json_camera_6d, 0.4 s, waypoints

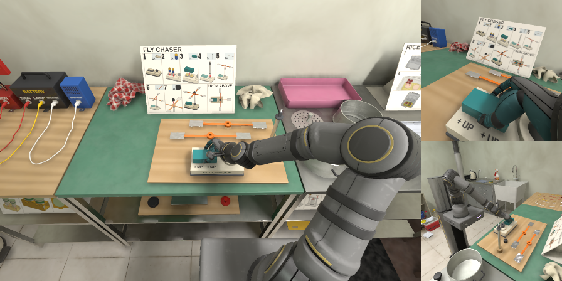R -19 53 763, -56 52 64, 0 -77 63, 24, tips 13 14 104, 13 65 105, 6 37 53. Base. Head 1 50. Camera 697, 0 -64 -77
{"arm": {"position": [-0.019, 0.053, 0.763], "rotation": [-0.827, -0.356, -0.435, 0.000, -0.773, 0.634], "gripper": 0.024, "thumb": [0.013, 0.014, 0.104], "index": [0.013, 0.065, 0.105], "middle": [0.006, 0.037, 0.053]}, "base": [0.000, 0.000, 0.000], "head": [0.010, 0.880]}

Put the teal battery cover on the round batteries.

{"arm": {"position": [-0.019, 0.051, 0.760], "rotation": [-0.825, -0.365, -0.433, 0.002, -0.766, 0.642], "gripper": 0.009, "thumb": [0.012, 0.018, 0.104], "index": [0.013, 0.061, 0.105], "middle": [0.006, 0.037, 0.053]}, "base": [0.000, 0.000, -0.001], "head": [0.009, 0.880]}
